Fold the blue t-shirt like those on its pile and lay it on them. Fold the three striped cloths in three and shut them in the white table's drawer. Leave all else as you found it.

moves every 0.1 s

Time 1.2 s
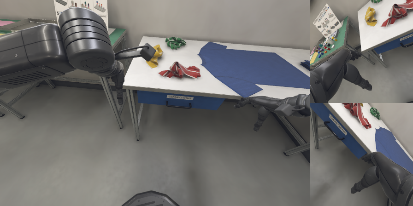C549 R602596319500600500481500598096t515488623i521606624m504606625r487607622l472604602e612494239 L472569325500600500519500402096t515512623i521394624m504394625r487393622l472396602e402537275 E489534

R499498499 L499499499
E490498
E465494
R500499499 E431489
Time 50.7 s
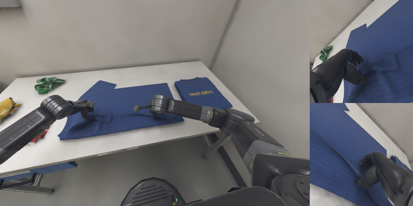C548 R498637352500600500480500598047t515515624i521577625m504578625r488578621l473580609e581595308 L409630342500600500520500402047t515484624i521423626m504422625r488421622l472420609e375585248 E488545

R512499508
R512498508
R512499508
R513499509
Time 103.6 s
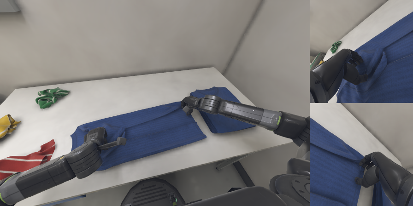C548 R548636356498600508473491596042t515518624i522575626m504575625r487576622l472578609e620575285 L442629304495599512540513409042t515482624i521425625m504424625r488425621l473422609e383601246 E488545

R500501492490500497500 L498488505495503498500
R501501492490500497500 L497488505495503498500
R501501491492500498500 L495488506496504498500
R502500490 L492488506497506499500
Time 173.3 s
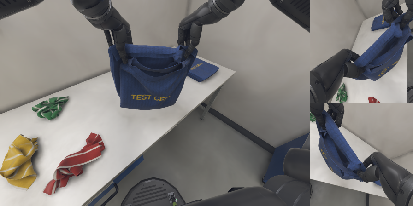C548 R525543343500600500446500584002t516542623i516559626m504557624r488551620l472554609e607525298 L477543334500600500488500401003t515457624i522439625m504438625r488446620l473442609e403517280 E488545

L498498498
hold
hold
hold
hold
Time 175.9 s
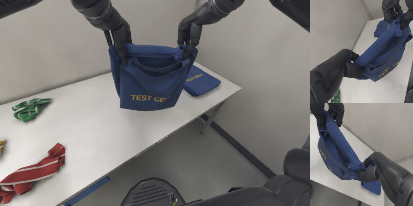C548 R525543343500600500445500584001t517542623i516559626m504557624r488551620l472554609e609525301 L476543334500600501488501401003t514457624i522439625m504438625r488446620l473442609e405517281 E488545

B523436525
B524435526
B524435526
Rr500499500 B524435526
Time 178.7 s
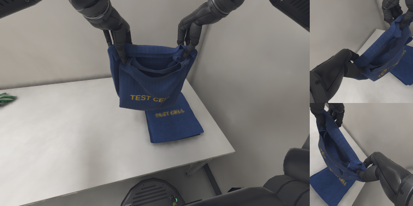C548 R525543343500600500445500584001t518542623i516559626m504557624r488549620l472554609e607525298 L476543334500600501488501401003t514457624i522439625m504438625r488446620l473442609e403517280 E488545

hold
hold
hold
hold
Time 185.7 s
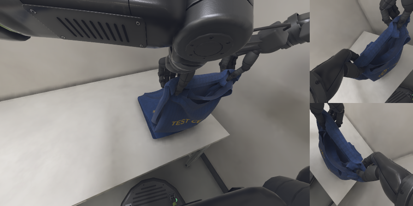C548 R562557330500600500430500572000t521542623i520559627m505556624r488547619l472553609e630547270 L516557312500600500503500400003t514457624i522439625m504438625r488446620l473442609e437505285 E488545

R497519500 L496519500
R495515505 L495515505
R493512512 L493512512
R492509516 L492510516
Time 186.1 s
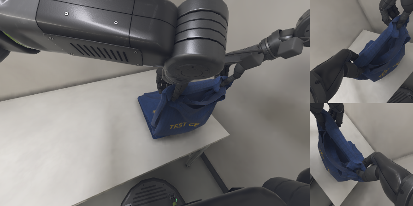C548 R561563332500600500430500572000t521542623i520559627m505556624r488547619l472553609e630548270 L515563313500600500503500400003t514457624i522439625m504438625r488446620l473442609e435508288 E488545

R492509517 L492509517
R493509516 L492509516
R493509515 L492509516
R493508516501500500500 L492509515
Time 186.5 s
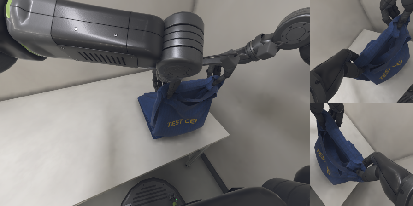C548 R558568339500600499430500572000t521542623i520559627m505556624r488547619l472553609e628547274 L512568320500600500503500400003t514457624i522439625m504438625r488446620l473442609e433512290 E488545

R492509516e496495509 L492509516e498506503
R492509516 L492509516e499504502
R493508515 L492508515e498506503
R493510515 L493509514
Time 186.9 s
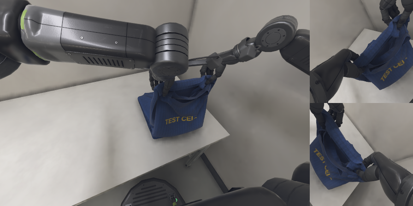C548 R555573347500600500430500572000t521542623i520559627m505556624r488547619l472553609e626546279 L509573328500600500503500400003t514457624i522439625m504438625r488446620l473442609e431515291 E488545

R493511514500500499500 L494511514
R493512513 L494512514499500500500
R494512513500500499500 L493513513
R494513513499500499500 L493513513499499500500
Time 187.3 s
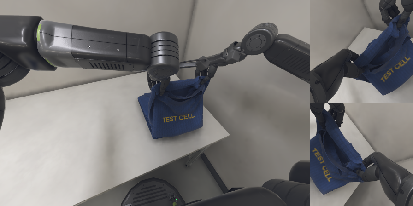C548 R553578352501600499430501572000t521542623i520559627m505556624r488547619l472553609e623545284 L507578334500600499503499400003t514457624i522439625m504438625r488446620l473442609e429520293 E488545

R493513512 L493512513
R493512512 L493513513499500500500
R494512513500501499500 L494513512
R494512513499500499500 L494512512499500499500
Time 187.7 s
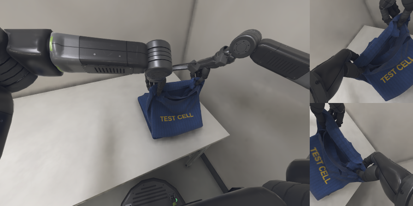C548 R550585359502600498431503572000t521542623i520559627m505556624r488547619l472553609e620546289 L504585340500600497503497400003t514457624i522439625m504438625r488446620l473442609e428524295 E488545

R494513513499500499500 L493512513
R493513512 L493513513499500500500
R493512512500500499500 L494512512e503507503
R495509510 L496510509e502505502
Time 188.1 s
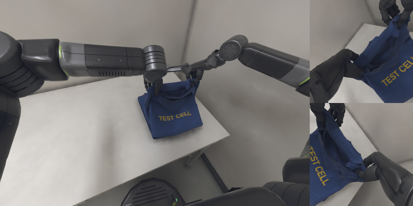C548 R548590365503600497431505572000t521542623i520559627m505556624r488547619l472553609e617546294 L501590346500600495503495400003t514457624i522439625m504438625r488446620l473442609e428528296 E488545

R496506506 L496506506500500500500
R498502502 L497502503
hold
hold
hold
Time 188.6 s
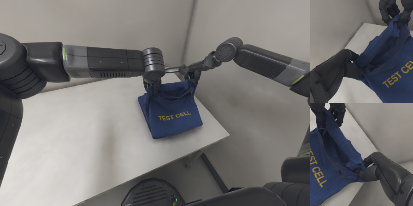C548 R547593367503600497431505572000t521542623i520559627m505556624r488547619l472553609e616547295 L501593348500600495503495400003t514457624i522439625m504438625r488446620l473442609e428530296 E488545

hold
hold
hold
R499498498
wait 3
R498501502499500499500 L498502501
R496505505 L497505505499500500500
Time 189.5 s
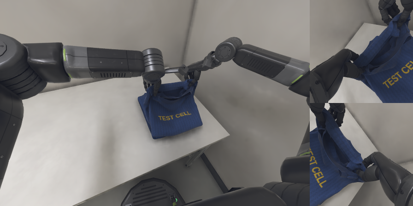C548 R546593368504600496431506572000t521542623i520559627m505556624r488547619l472553609e615547296 L500593349500600495503495400003t514457624i522439625m504438625r488446620l473442609e428530296 E488545

R494509509499500499500 L495509509498500500500
R494512511499500499500 L494512511498499499500
R493513512499500498500 L493513511498499499500
R493513513499500498500e488500512 L493513512
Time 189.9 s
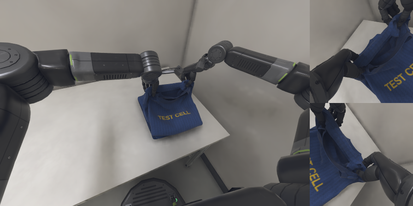C548 R544599373506600494431508572000t521542623i520559627m505556624r488547619l472553609e611548300 L498599354501600491504491400003t514457624i522439625m504438625r488446620l473442609e428534297 E488545

R493512513 L493512512499500500500
R493511512499500499500 L493513512498500500500
R493512512499500498500 L494512512
R493512513499500498500 L494513512499500500500
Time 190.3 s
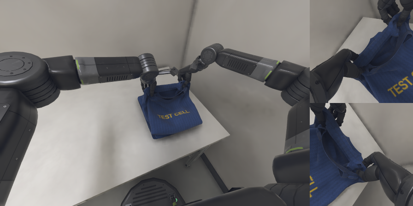C548 R541604378508599492431511571000t521542623i520559627m505556624r488547619l472553609e605548305 L496605359501599489504489401003t514457624i522439625m504438625r488446620l473442609e429539298 E488545

R493513513499500499500 L493513511498500500500e505508502
R493513512499500499500 L493513511
R493512512499500499500 L494512511499500500500
R493512511499500498500 L494512511499500500500
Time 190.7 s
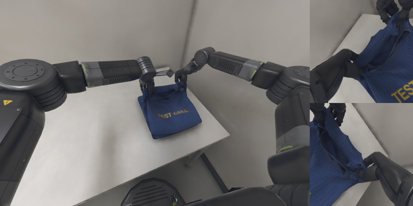C548 R539610383509599490431513571000t521542623i520559627m505556624r488547619l472553609e599551310 L494610364500599487503487401003t514457624i522439625m504438625r488446620l473442609e431543299 E488545

R494511511499500498500 L494511511498500500500
R494511510499500498500 L494510510498500500500
R494510510 L495510509498500500500
R494510510499500499500 L495510509
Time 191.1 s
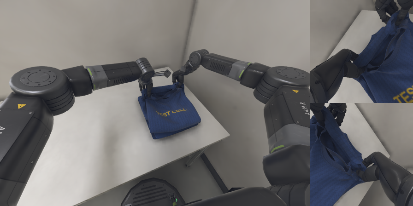C548 R537615388511599488431516571000t521542623i520559627m505556624r488547619l472553609e593554314 L492615369500599483503483401003t514457624i522439625m504438625r488446620l473442609e433548300 E488545

R494510510499500498500 L495511509499500500500e507520502
R494510510499500498500 L494511509498500500500e507524501
R494511510499500498500 L494511509e508523501
R494510510499500498500 L495510509498500500500e511520500
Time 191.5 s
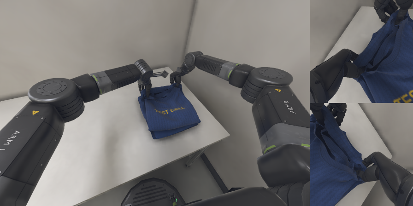C548 R535621394514598486432520570000t521542623i520559627m505556624r488547619l472553609e585556318 L489621374500598480503480402003t514457624i522439625m504438625r488446620l473442609e436556300 E488545

R495509509498500498500 L495510508498500500500e512517500
R496507507498500498500 L496508506498500500500e513512500
R496508506498500498500 L496508505498500500500
R496507505499500498500 L496507504498500500500
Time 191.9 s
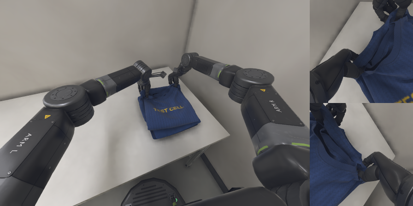C548 R533625397516597483432524570000t521542623i520559627m505556624r488547619l472553609e577559321 L488625377501597476503476403003t514457624i522439625m504438625r488446620l473442609e440562300 E488545

R496505504499500498500 L497506504498500500500
R497503502 L497504502
R498501501 L498502500
R499500500500500499500 L498501500500499500500
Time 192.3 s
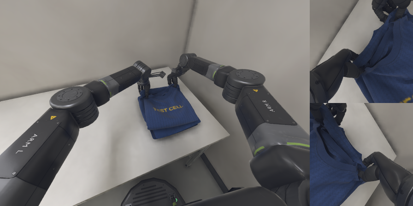C548 R532627399518597482433525570000t521542623i520559627m505556624r488547619l472553609e572561322 L487626378501597475503475403003t515457624i522439625m504438625r488446620l473442609e443563301 E488545

hold
L498501499500500500500
hold
hold
hold
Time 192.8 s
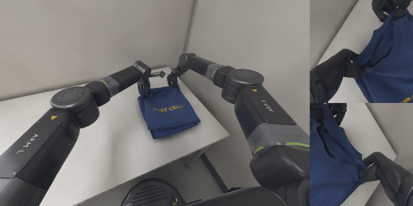C548 R532627399518597482433526569000t521542623i520559627m505556624r488547619l472553609e571561322 L488626378501597474503474403003t515457624i522439625m504438625r488446620l473442609e444563301 E488545

R500498498
R500495496 L499497496501500500500
R501490493501500501500 L501493492502500500500
R502484489502500502500 L502488488503500500500
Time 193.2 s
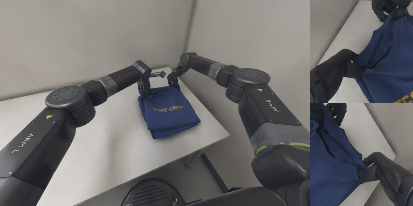C548 R533624397517597483432525570000t520542623i520559627m505556624r488547619l472553609e574559321 L488625376501597476503476403003t514457624i522439625m504438625r488446620l473442609e441563300 E488545

R504479485502501502500e526486493 L504484483503500500500
R505477483502500502500e525485492 L505481481503500500500
R504478483502500502500e523488491 L504480481503500500500
R504479484502500502500e522490489 L504481482503500500500
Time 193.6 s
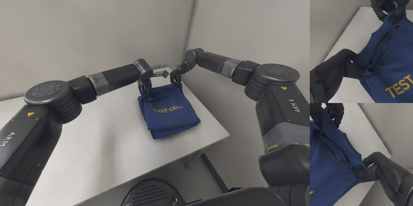C548 R535615391514598486432520571000t520542623i520559627m505556624r488547619l472553609e586553317 L490617369501598481503481402003t514457624i522439625m504438625r488446620l473442609e433558300 E488545

R504479484502500502500e521490489 L505482483503500500500
R504478484502500502500 L505482483502500500500
R504478484502500502500 L504481482502500500500
R504478485502500502500 L504481482503500500500
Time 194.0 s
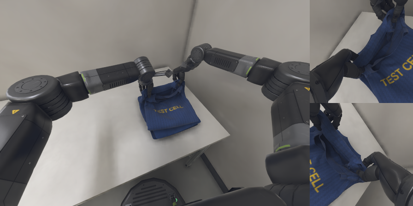C548 R537607384511599490431515571000t520542623i520559627m505556624r488547619l472553609e595549312 L493610362501599485503485401003t514457624i522439625m504438625r488446620l473442609e428554299 E488545

R504478484501500502500 L504482483503500500500
R503478484501500502500 L505482483503500500500
R503479484502500502500 L505482483503500500500e497487499
R504480483502500502500 L505483482e498487499
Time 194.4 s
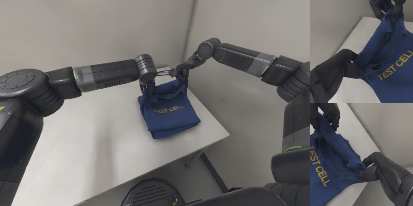C548 R538598378508599493431511572000t520542623i520559627m505556624r488547619l472553609e602546307 L495603356500599490503490401003t514457624i522439625m504438625r488446620l473442609e425549299 E488545

R506481481501500502500 L505485481501500500500
R506483480501500501500 L505485481501500500500
R506484480 L505486482501500500500
R506484480501500501500 L505486482501500500500
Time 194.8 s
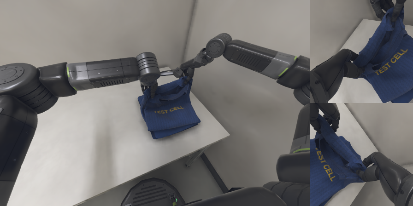C548 R541591370506600495431508572000t521542623i520559627m505556624r488547619l472553609e609545302 L497597348500600492503492400003t514457624i522439625m504438625r488446620l473442609e423545298 E488545

R506483480e514495486 L505486482501500500500
R506484479e512495486 L504486482501500500500
R505483479501500501500e511496485 L504486481501500500500
R506484479 L505487481501500500500
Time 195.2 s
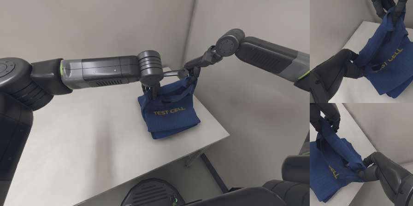C548 R544585362505600496431506572000t520542623i520559627m505556624r488547619l472553609e615543295 L500592341500600493503493400003t514457624i522439625m504438625r488446620l473442609e423541298 E488545

R506484479 L505487481501500500500
R506483480500500501500 L506485482e505488499
R506484480501500501500 L505486481501500500500e505488499
R506484479501499501500 L505486481502500500500e505490499
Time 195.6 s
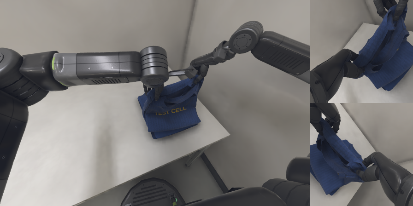C548 R547578354503600497431504572000t521542623i520559627m505556624r488547619l472553609e620542289 L502585333500600495503495400003t514457624i522439625m504438625r488446620l473442609e424536297 E488545

R506484479 L505487481e505490500
R505482480501500501500 L505486482501500500500
R506485479 L504488482
R506483480501500501500 L505485482501500500500
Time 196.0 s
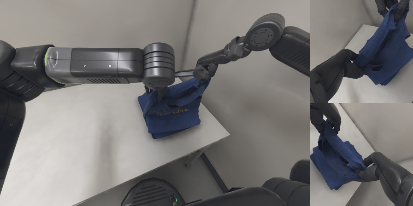C548 R550572345502600499431502572000t521542623i520559627m505556624r488547619l472553609e624543283 L505580326500600497503497400003t514456624i522439625m504438625r488446620l473442609e425533297 E488545

R506484479 L505486481502500500500
R506484479501500501500 L505486481
R506485479 L505487481501500500500
R505487481 L505489482
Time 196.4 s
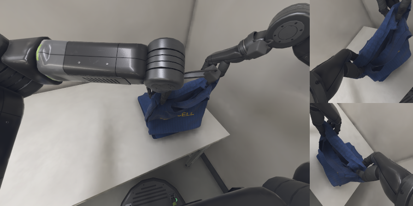C548 R552567338501600500431500572000t521542623i520559627m505556624r488547619l472553609e627545277 L507576320500600499503499400003t514456624i522439625m504438625r488446620l473442609e427529296 E488545

R505491482500500500500 L505492483
R505497484 L504498485
R504501486 L504502486
R504503489 L504504488501500500500
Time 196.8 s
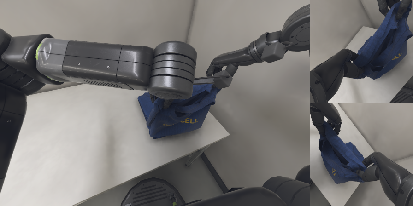C548 R555565332500600500431500572000t521542623i520559627m505556624r488547619l472553609e629547272 L509575313500600499503499400003t514456624i522439625m504438625r488446620l473442609e430528296 E488545

R502505492 L503505491
R499507500 L499506500
R495508509 L495507508
R492508515 L493507513
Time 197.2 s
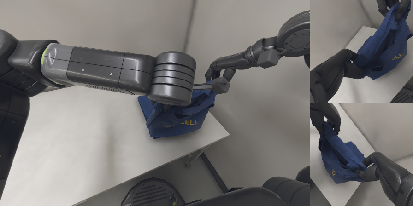C548 R555568332500600500431500572000t521542623i520559627m505556624r488547619l472553609e629548272 L509577313500600500503500400003t514456624i522439625m504438625r488446620l473442609e430529297 E488545

R492508515 L493507514
R493508515 L493507514
R494508514 L494507512
R494507514 L494507512e496503500
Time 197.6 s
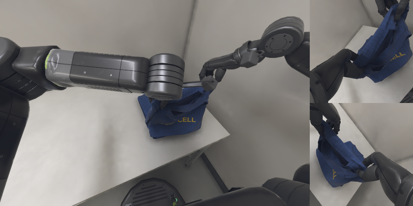C548 R552572338501600500431501572000t521542623i520559627m505556624r488547619l472553609e628546276 L507581319500600500503500400003t514456624i522439625m504438625r488446620l473442609e428532297 E488545

R493508513 L494506512e497503500
R493508513 L494506512e497503500
R493508514 L494507512
R493507514e495495508 L493506512
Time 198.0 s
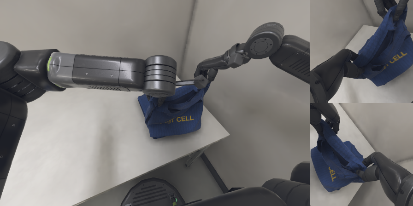C548 R549577345501600500431501572000t521542623i520559627m505556624r488547619l472553609e625546280 L505585325500600500503500400003t514456624i522439625m504438625r488446620l473442609e426534297 E488545

R493508514 L493507512
R493509513500500500500 L494508512500500500500
R493512513 L495510511499500500500
R494513513499500499500 L494511511498500500500
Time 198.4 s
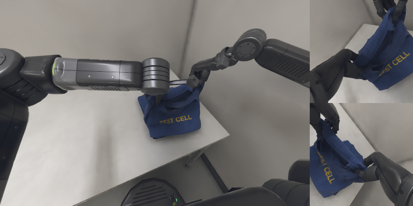C548 R546582352501600499431501572000t521542623i520559627m505556624r488547619l472553609e623545285 L502589331500600499503499400003t514456624i522439625m504438625r488446620l473442609e424537297 E488545

R494512513499500498500 L494511511
R493512513 L494510511499500500500
R493512513499500499500 L494510511498500500500
R493513513499500499500 L495510511
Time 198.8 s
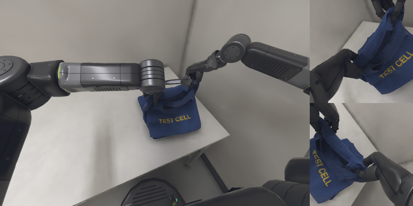C548 R544588358503600497431504572000t521542623i520559627m505556624r488547619l472553609e619545291 L500594336500600495503495400003t514456624i522439625m504438625r488446620l473442609e422541298 E488545

R494512512499500499500 L495510510499500499500
R496507506 L496506506
hold
hold
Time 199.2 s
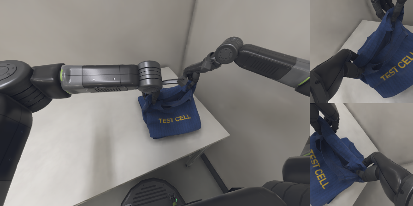C548 R543591360503600496431505572000t521542623i520559627m505556624r488547619l472553609e617545294 L499597338500600495503495400003t514456624i522439625m504438625r488446620l473442609e422543297 E488545

R500498498
hold
hold
R496505505499500499500 L498504504499499500500
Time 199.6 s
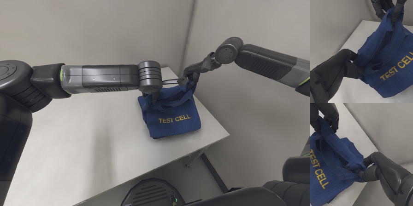C548 R543591361503600496431505572000t521542623i520559627m505556624r488547619l472553609e617545294 L499597339500600495503495400003t514456624i522439625m504438625r488446620l473442609e422543298 E488545

R494510511499500498500 L496509509498499500500
R493513514499500498500 L494511512498500500500
R493513513499500499500 L494511512498500500500
R494513512499500499500 L494511511498500500500
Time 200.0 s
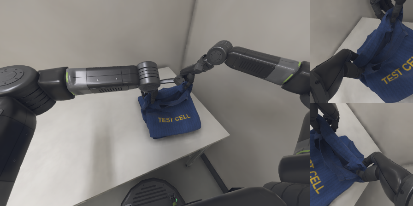C548 R541597366506600494431508572000t521542623i520559627m505556624r488547619l472553609e612546299 L497602344500600491504491400003t514457624i522439625m504438625r488446620l473442609e422546298 E488545

R494512513499500498500 L495511510
R494512513499500498500 L494511510499500500500
R493513512499500498500e487500512 L494511511498500500500e502504501
R493513513499500499500 L494511512498500500500
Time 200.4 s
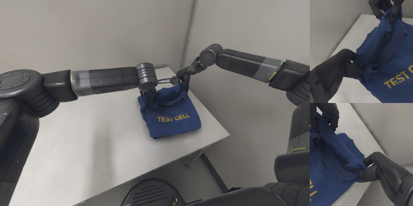C548 R538603372508599492431512571000t521542623i520559627m505556624r488547619l472553609e607547304 L495607349500599488503488401003t514457624i522439625m504438625r488446620l473442609e422549298 E488545

R494513513499500499500 L495510511498500500500
R494513513498501498500 L495510511498500500500
R494512512 L495510510498500499500
R495510510499500499500 L495509508
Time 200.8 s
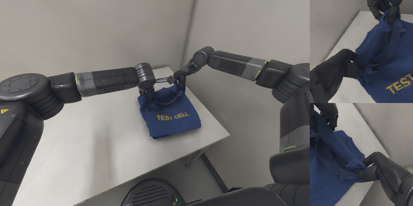C548 R536609378510599489432515571000t521542623i520559627m505556624r488547619l472553609e601548309 L493612353501599485503485401003t514457624i522439625m504438625r488446620l473442609e423552298 E488545

R496507506 L496506505
R497502503500500499500 L498502502500500500500
R499499500
hold
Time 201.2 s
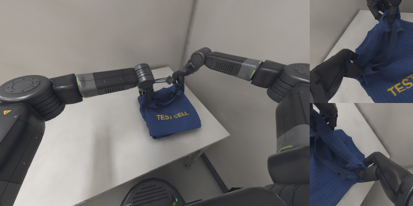C548 R535610379511599489432516571000t521542623i520559627m505556624r488547619l472553609e598549311 L493613355501599485503485401003t514457624i522439625m504438625r488446620l473442609e423553298 E488545

L499499499
hold
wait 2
R498500502 L499500500
R497503505500499499500 L498502502499499500500
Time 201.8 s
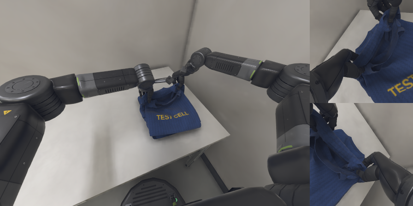C548 R535611380511599489432516571000t520542623i520559627m505556624r488547619l472553609e598549311 L493613355501599485503485401003t514457624i522439625m504438625r488446620l473442609e423553298 E488545

R495506508499499499500 L497505504498499500500
R494508510499499499500 L497507506
R494509512499499499500 L497507506498499500500
R494508512499498498500 L497507506
